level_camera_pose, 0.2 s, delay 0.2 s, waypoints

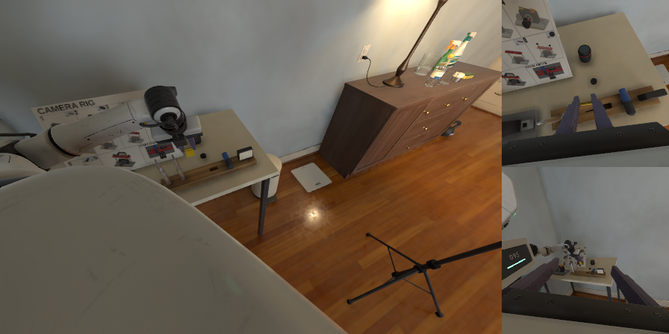R 355 165 106, -77 7 64, 62 34 71, 128. L -230 408 467, -15 87 46, 95 -1 32, 28. Base. Head 38 48. Camera 1360, 0 74 67, 100 0 0
R589541277423507564562534571128 L442602367485587546595499532028 B500500500 E500500

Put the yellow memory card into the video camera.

L440588371489587547597501523000
